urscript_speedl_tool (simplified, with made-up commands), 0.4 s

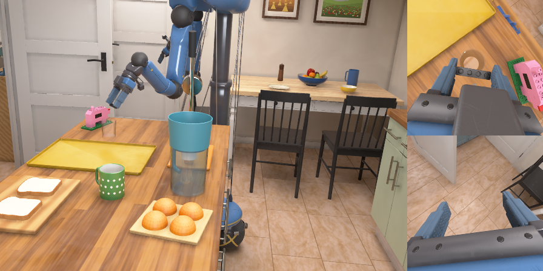R -253 398 2871, -36 67 64, 62 -34 71, 94. L -374 445 1731, -46 81 -37, -61 1 79, 63. Base. Camera 599, 1 32 95, 100 -5 0

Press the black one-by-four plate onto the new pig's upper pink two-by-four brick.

right: speedl(in_tool([0.000, 0.000, 0.000, 0.00, 0.00, 0.00]), a=5)
right: rq_move(0)
left: speedl(in_tool([-0.022, 0.227, -0.013, 0.33, 0.00, -0.45]), a=5)
left: rq_move(112)
set_base([0.000, 0.000, 0.000])
